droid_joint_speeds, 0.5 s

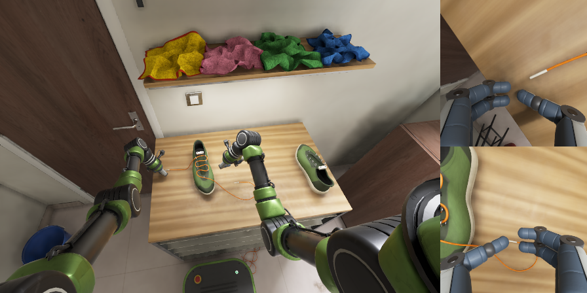R joints -4 12 93 33 -100 80, 573 -139 998, 24 -9 -97, 27 -95 15, 13, tips 0 -16 129, 12 15 131, -12 14 131. L joints 7 37 36 24 -92 37, 651 251 886, 20 6 -98, -62 -76 -17, 9, tips 0 13 129, 12 -12 131, -12 -12 130. Torso joints 790. Base. Camera 108 -10 1787, 59 -9 -80, -15 -99 0

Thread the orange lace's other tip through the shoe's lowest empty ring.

[0.28, 0.03, -0.35, 0.06, -0.28, -0.33, 0.89, 0.000, 0.000, 0.000, 0.000, 0.000, 0.000, 0.000, 0.000, 0.000, 0.12, -0.67, 1.13, 0.60, -0.17, 0.11, 0.90, 0.000, -0.001, -0.002, 0.000, 0.000, 0.000, 0.000, 0.000, 0.000, 0.000, 0.000, 0.000, 0.000]
